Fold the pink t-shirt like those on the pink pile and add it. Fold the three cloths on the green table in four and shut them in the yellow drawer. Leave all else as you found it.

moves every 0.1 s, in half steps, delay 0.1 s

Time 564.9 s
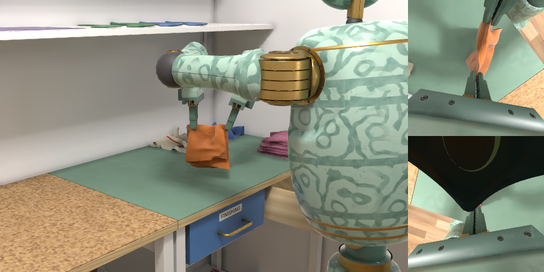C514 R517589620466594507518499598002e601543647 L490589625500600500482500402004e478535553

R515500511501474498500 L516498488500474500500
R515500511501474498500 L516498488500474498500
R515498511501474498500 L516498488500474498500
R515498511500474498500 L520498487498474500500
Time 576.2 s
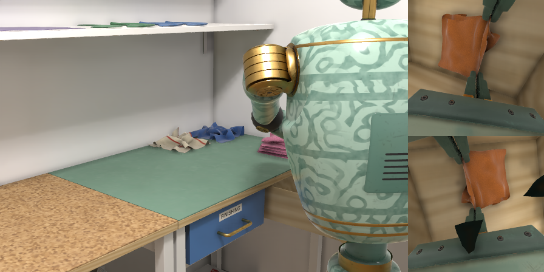C514 R617655631465594495426476563002e693585593 L599655610482597515573524436004e542574600

R511488493491500488500 L511488493489500488500
R510492491491500488500 L510492491489498488500
R514494490490502486500 L514496489489498488500
R517498486490500486500 L517498486491500488500
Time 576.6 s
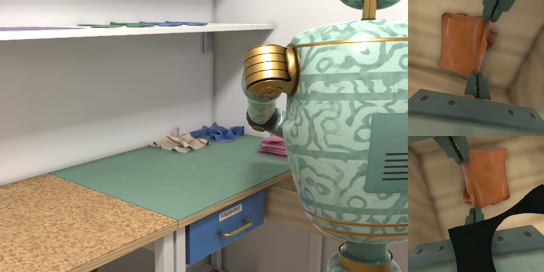C514 R620653629475596489425488565002e692583596 L602653608490599507575512435004e539574600

R519498483490500486500 L519498483491500488500
R521500483490500486500 L519500483489500488500
R521502483491500488500 L519502483489500488500
R519504483491500488500 L519504483491500488500
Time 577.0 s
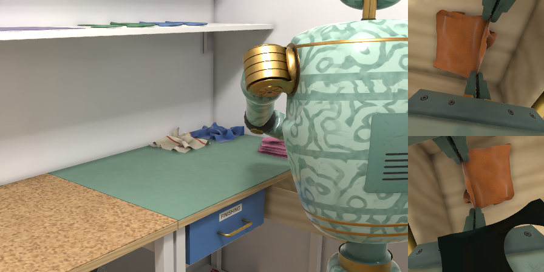C514 R624653625484597482424500565002e692582598 L606653604499600499576500435004e538576599

R519508483491500490500 L518508481491500490500
R517512484494500491500 L517512484492500492500
R513510487494500491500 L513510487494500493500
R508508492 L510508491497500495500
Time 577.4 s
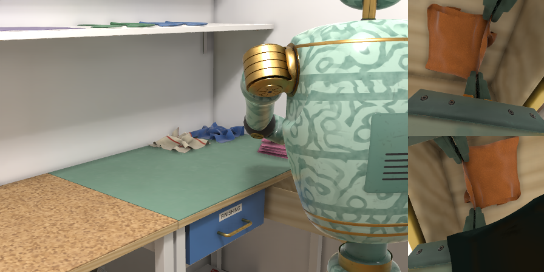C514 R627655622491597477425509565002e691582598 L609656601506600494575491435004e538579597

R505504497497500497500
L501500498
hold
hold
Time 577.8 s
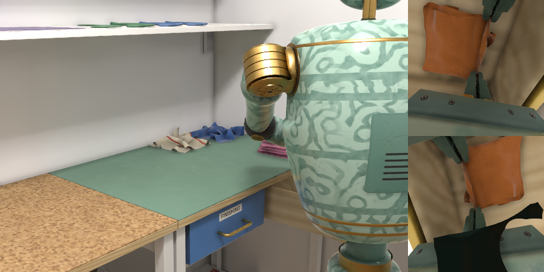C514 R628656622492597475425511565002e691582598 L610656601507599493575490435004e538580596

R496492501 L498494500
R495486503500500502500 L495488503
R494480508501500504500 L494480508502500501500
R494476508501500504500 L492474508
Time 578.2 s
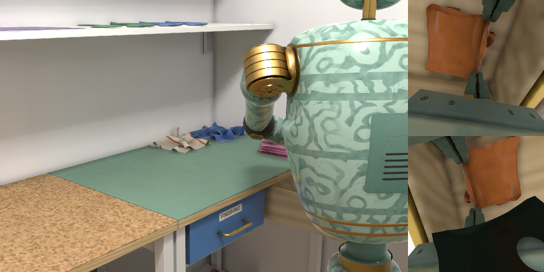C514 R627654623491597476425509565002e691581599 L609654602507600494575491435004e537578597

R494472508503500503500 L492472508503500503500
R492470508503500503500 L491472506503500503500
R494470508501500504500 L493470506503500503500
R495470505501500504500 L495470505
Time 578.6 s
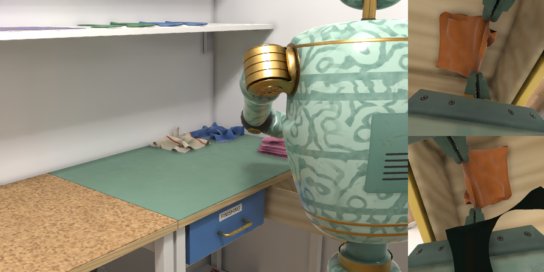C514 R626647624488597477424506565002e693579600 L608648603505600496575494435004e535574600

R497470503501500504500 L495470503503500503500
R498470500501500504500 L498472500
R500470500501500504500 L500470500
R500470500 L500470500500500502500
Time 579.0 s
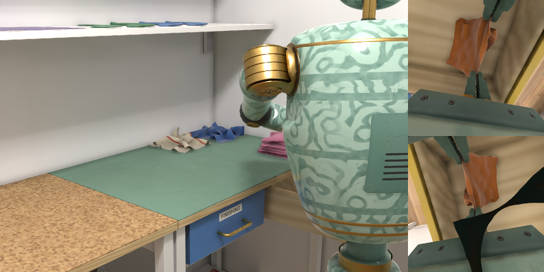C514 R625641625485596478424503565002e695576601 L607641604503600497576496435004e535570602

R500470500 L500470498
R501470498500500502500 L501470498500500502500
R501470498 L501470498
R501470498 L501470498
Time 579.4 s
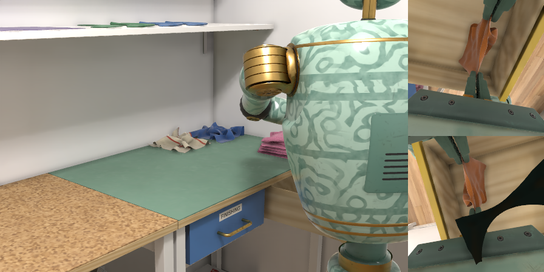C514 R625634625484596479424502565002e697573601 L607635604502600498576497435004e535566604

R501470498499500502500 L501470498500500502500
R503470497 L501470498
R505470497 L503470495502500501500
R505472495500500502500 L506472492
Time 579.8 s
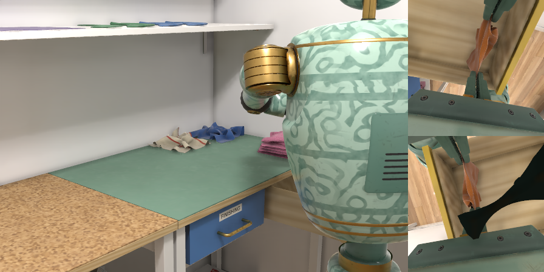C514 R626628624482596478424501565002e699570602 L608628603501600499576498435004e536561606

R510480491498500500500 L512480489498500499500
R517490486495500497500 L515490486
R521500483495500495500 L519498483497500495500
R522504480495500495500 L522504480495500495500
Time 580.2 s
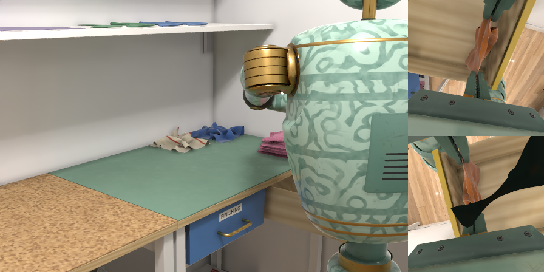C514 R629625622483596476424503565002e701568601 L610626601502600498576497435004e537560607

R519506483495500495500 L518508481495500495500
R512508489 L511506487
R505504495 L505502495
hold
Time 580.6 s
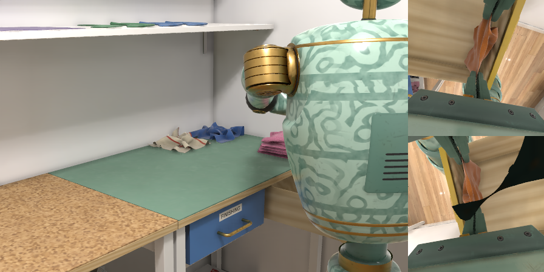C514 R632627619485595474425507565002e703567599 L614627598505600495576493435004e539562606

hold
hold
hold
hold
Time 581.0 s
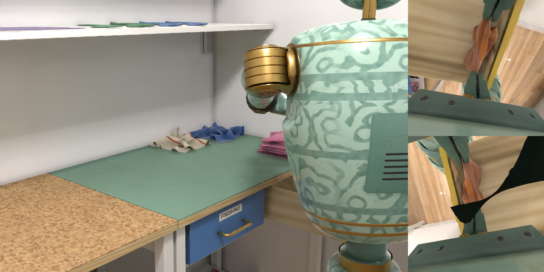C514 R632627619485595474425506565002e703567599 L614627598505600495576493435004e540562606

hold
hold
hold
hold
